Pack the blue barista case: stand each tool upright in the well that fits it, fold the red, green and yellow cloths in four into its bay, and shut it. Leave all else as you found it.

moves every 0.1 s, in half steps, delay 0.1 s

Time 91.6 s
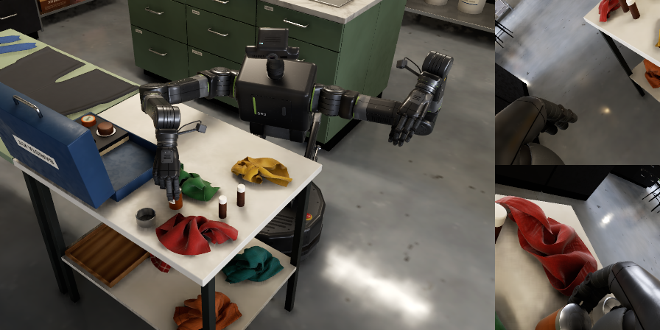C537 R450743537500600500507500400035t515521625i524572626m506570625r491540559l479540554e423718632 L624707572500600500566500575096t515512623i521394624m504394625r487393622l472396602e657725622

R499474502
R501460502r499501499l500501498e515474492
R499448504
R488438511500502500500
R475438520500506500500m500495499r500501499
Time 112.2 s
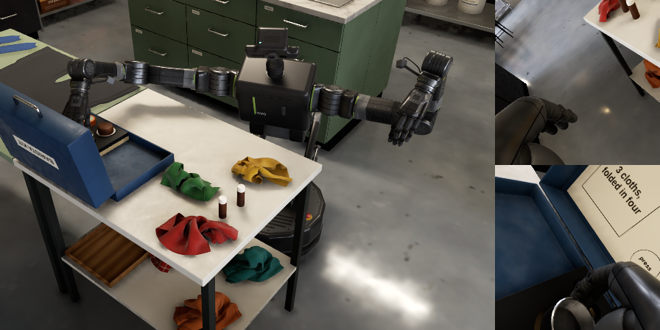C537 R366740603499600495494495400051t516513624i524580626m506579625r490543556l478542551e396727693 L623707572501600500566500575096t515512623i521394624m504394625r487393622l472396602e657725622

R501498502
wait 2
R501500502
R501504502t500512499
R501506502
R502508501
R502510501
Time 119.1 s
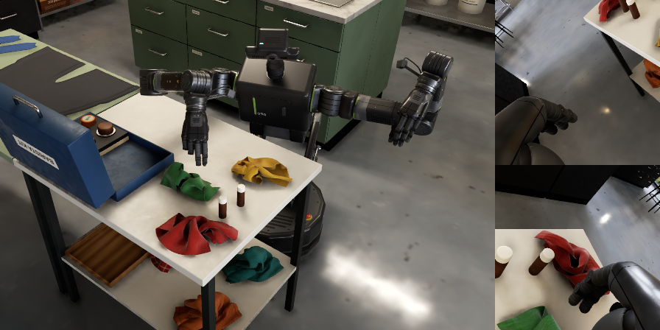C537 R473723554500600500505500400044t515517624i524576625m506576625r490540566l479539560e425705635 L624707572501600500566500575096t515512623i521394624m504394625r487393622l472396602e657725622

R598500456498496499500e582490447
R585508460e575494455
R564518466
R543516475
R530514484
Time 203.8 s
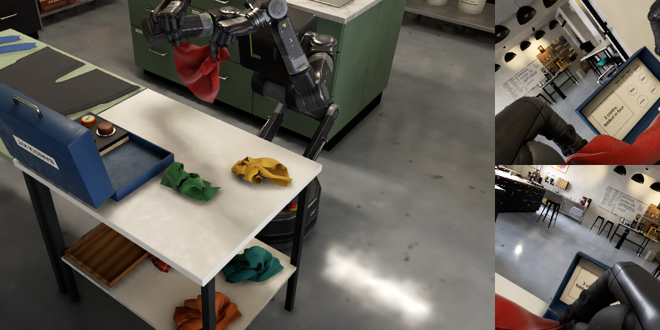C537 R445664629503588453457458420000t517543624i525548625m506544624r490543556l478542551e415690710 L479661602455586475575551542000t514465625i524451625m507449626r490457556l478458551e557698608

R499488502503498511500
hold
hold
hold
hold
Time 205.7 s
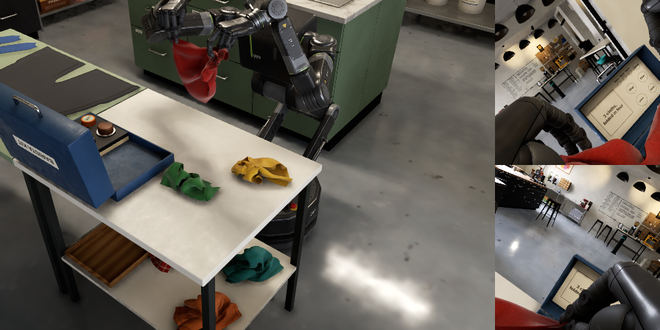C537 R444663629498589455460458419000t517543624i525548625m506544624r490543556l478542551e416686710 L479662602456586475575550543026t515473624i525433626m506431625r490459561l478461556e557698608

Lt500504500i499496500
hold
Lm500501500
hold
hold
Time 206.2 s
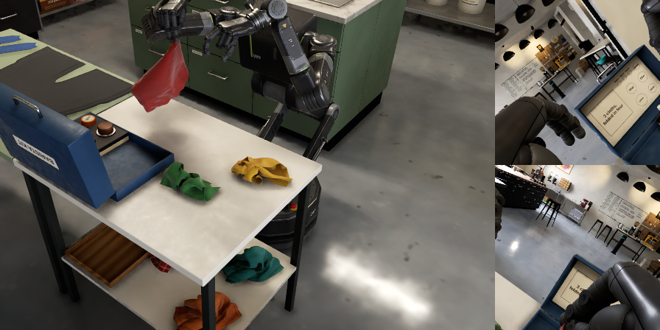C537 R444663629497589455460458419000t517543624i525548625m506544624r490543556l478542551e416686710 L479662602456586475575550542051t515486624i523421626m506420625r490460566l478461560e557698608

hold
L499498504
hold
hold
R502494501501500502500 L514494494504502501500t500498500i500502500m500502500
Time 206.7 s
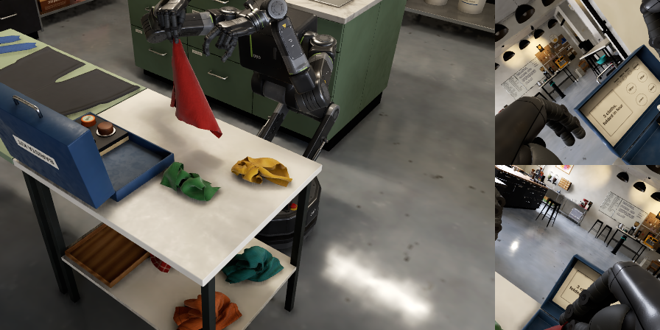C537 R444663629498589455460458419000t517543624i525548625m506544624r490543556l478542551e416686710 L479662602456586475575550542051t515486625i523421626m506421625r490460566l478461560e557698608

R504490499502500507500 L528490481510502503500t500495500i500505500m500505500
R509484498505500510500 L545486467516502503500t500495500m500505500
R511484497507500512500 L555486462521502506500t500495500i500504500m500504500
R512486495505500510500 L553504468529502508500t501492499i500504499m500503499r500500499l501500499
R512490493502500507500 L546528478533502509500t500499500i500501500m500501500r500499500l501500500
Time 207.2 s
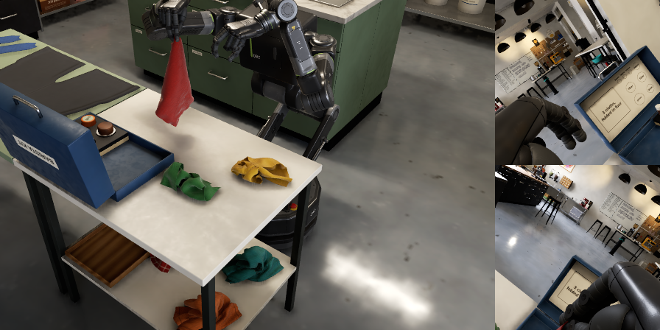C537 R445660628492590458463458417000t517543624i525549625m506544624r490543556l478542551e417682708 L486660597454587485575548546041t515481625i523426626m506426625r490460566l478461560e562698607

R512494493501500504500 L540540485535504510500t500501500
R512494493501498504500 L539540486535504510500r500500501
R514494494501498504500 L539540488536502511500e538550505
R514492494 L539540488536502511500
R514494494501500504500 L541542487536502511500
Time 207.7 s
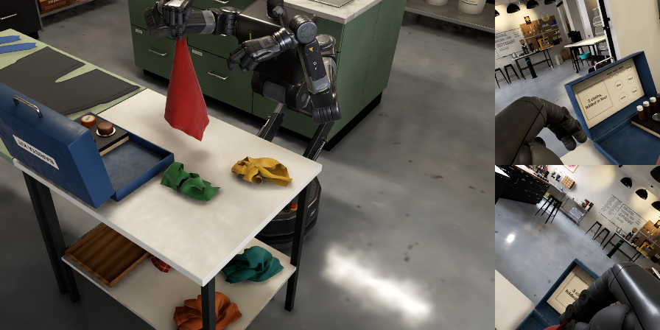C537 R448659626488590459466458416000t517543624i525549625m506544624r490543556l478542551e420680705 L497669592445583513572539558038t515480624i523427626m506427625r490460566l479461560e571710608

R512492495501500504500 L539542486535502510500
R512494495501500504500 L539542486535502510500
R512494495501498502500 L537542488535504510500
R512494493501498502500 L531546492536502513500
R512494493501500502500 L526550497533500514500
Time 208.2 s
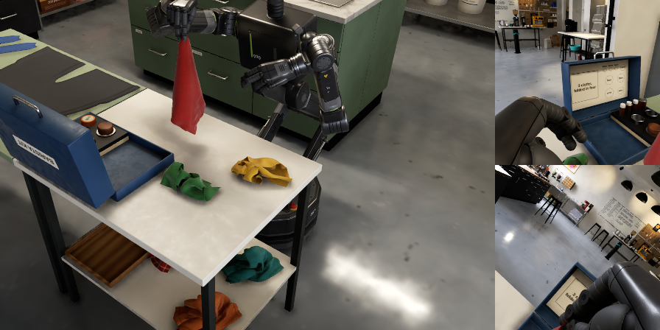C537 R452658623486590460467457416000t517543624i525549625m506544624r490543556l478542551e422677703 L507680590438569538570526567038t515480624i523427626m506427625r490460566l479461560e579723611

R515496492 L518554503533498516500
R515498492e508492494 L512556508532496518500
R515498492 L507558510532494520500
R514498494 L507558512530494519500
R517498492 L507558512530496517500
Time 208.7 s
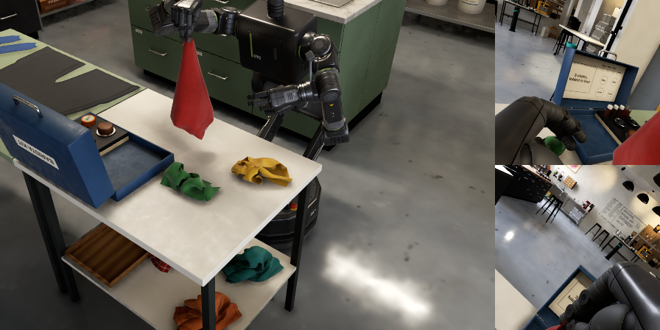C537 R455658620485591461468458415000t517543624i525549625m506544624r490543556l478542551e425675701 L511693590428545553565515575038t515480624i523427626m506427625r490460566l479461560e583741621

R515498492 L507558512532496518500e495568561
R515498492 L507560512532494520500e489566566
R514498494e506484500 L507558512530494519500
R512498493e503484503 L507548510525496515500
R509496496e503484503 L506532508518498511500
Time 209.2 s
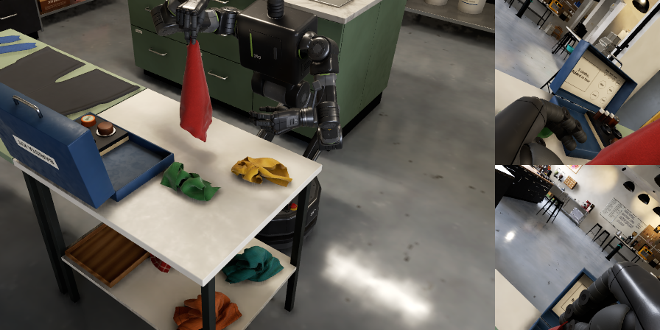C537 R459658618485591461468458415000t517543624i525549625m506544624r490543556l478542551e428673698 L513708593420516558559504580038t515480624i523427626m506427625r490460566l479461560e582758637

R504498499e502494501 L502516507511498505500
R501496502e499498502 L499504504
Re500500500
hold
hold
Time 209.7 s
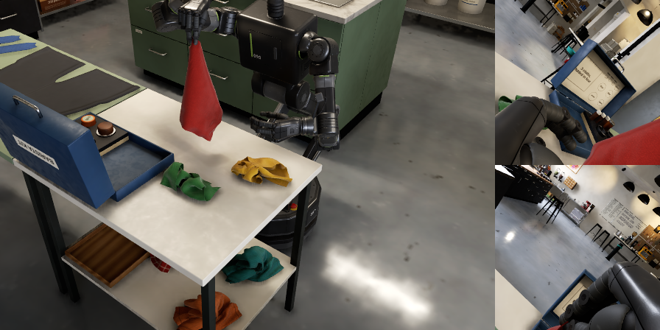C537 R461657617485591460468458415000t517543624i525549625m506544624r490543556l478542551e428671699 L514712594419506558558500581038t515480624i523427626m506427625r490460566l479461560e582763642

hold
hold
hold
L499496504
hold
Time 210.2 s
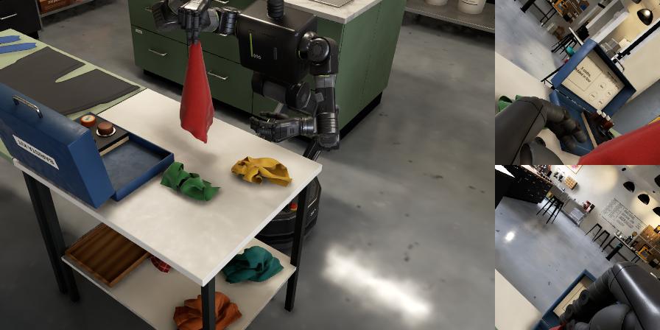C537 R461658617485591461468458415000t517543624i525549625m506544624r490543556l478542551e428671699 L514712594419507558558500581038t515480624i523427626m506427625r490460566l479461560e582763642

hold
hold
hold
hold
hold
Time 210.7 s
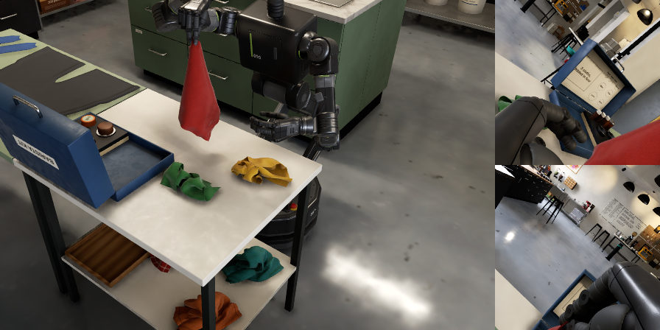C537 R461658617485591461468458415000t517543624i525549625m506544624r490543556l478542551e428671699 L513712594419507558558500581038t515480624i523427626m506427625r490460566l479461560e582763642

hold
hold
hold
hold
hold
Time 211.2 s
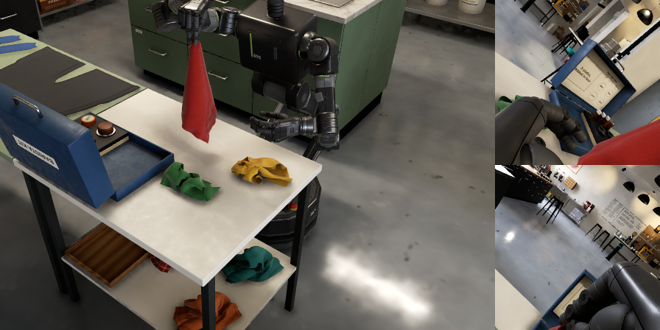C537 R461658617485591461468458415000t517543624i525549625m506544624r490543556l478542551e428671699 L513712594419507558558500581038t515480624i523427626m506427625r490460566l479461560e582763642

hold
hold
hold
hold
hold
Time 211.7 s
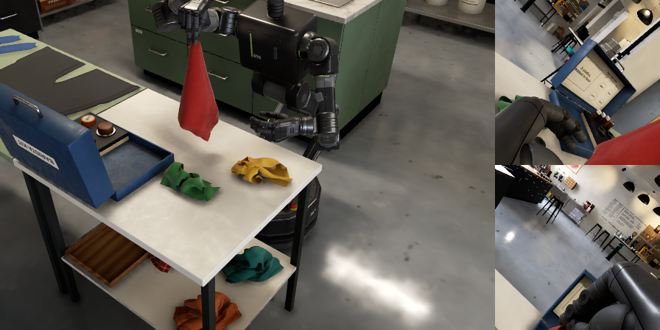C537 R461658617485591461468458415000t517543624i525549625m506544624r490543556l478542551e428671699 L513712594419507558558500581038t515480624i523427626m506427625r490460566l479461560e582763642

hold
hold
hold
hold
hold
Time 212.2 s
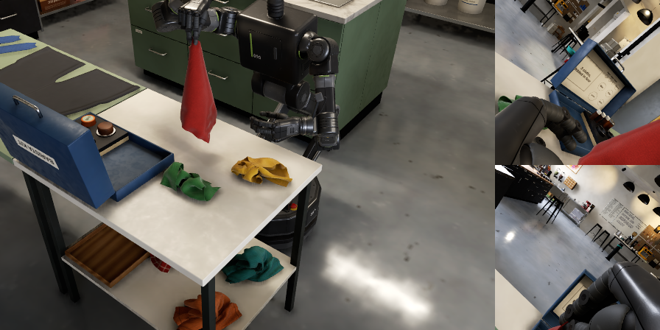C537 R461658617485591461468458415000t517543624i525549625m506544624r490543556l478542551e428671699 L513712594419507558558500581038t515480624i523427626m506427625r490460566l479461560e582763642

hold
hold
hold
hold
hold
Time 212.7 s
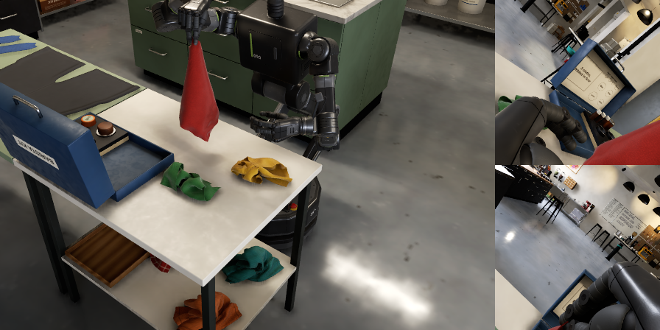C537 R461658617485591461468458415000t517543624i525549625m506544624r490543556l478542551e428671699 L513712594419507558558500581038t515480624i523427626m506427625r490460566l479461560e582763642

hold
hold
hold
hold
hold
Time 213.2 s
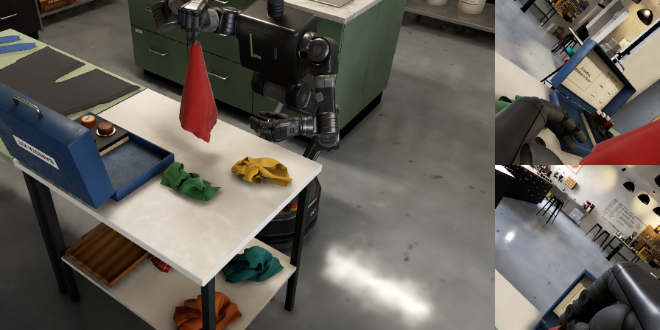C537 R461658617485591461468458415000t517543624i525549625m506544624r490543556l478542551e428671699 L513712594419507558558500581038t515480624i523427626m506427625r490460566l479461560e582763642

hold
hold
hold
hold
hold
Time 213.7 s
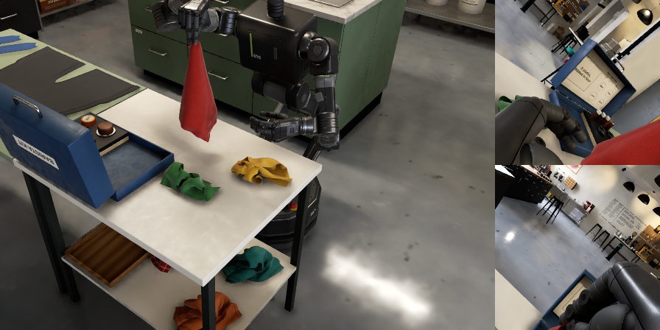C537 R461658617485591461468458415000t517543624i525549625m506544624r490543556l478542551e428671699 L513712594419507558558500581038t515480624i523427626m506427625r490460566l479461560e582763642

hold
hold
hold
hold
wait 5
R496498505500504500500e501490502 L496496505
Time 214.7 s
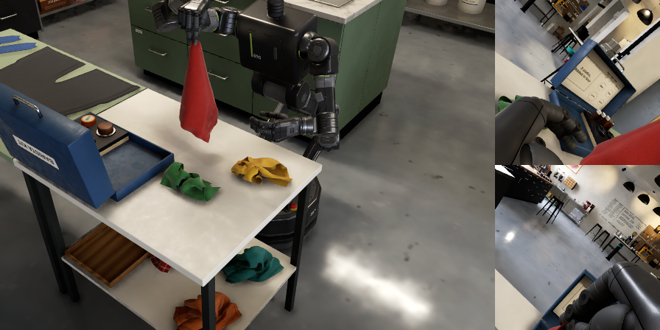C537 R461658617485591461468458415000t517543624i525549625m506544624r490543556l478542551e428671699 L513712594419507558558500581038t515480624i523427626m506427625r490460566l479461560e582763642

R492498506500512500500e503482505 L493496510
R488496507500520500500e504472509 L487496515498498499500
R485496508501526498500i491479489e508472507 L484498518498496499500
R483496510501528498500e511470505 L484498520500496500500
R483498508502528499500e512466508 L484500520500496500500
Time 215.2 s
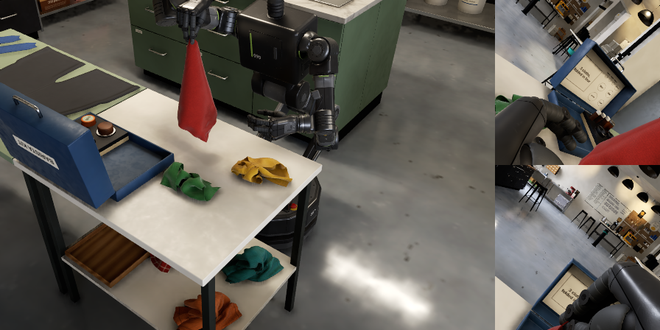C537 R458657618480591463455458421000t517543624i525549625m506544624r490543556l478542551e429666701 L511712596418507557557500582038t515480624i523427626m506427625r490460566l479461560e581763643

R481498507502528499500e516458509 L484498520500496500500
R483496508501528498500e515458513 L484496520500496500500
R483498508501530498500e518462509 L484496520500496500500
R483496508501530498500e521464508 L484498520500496500500
R483498508502530499500e526464503 L484498520500496500500
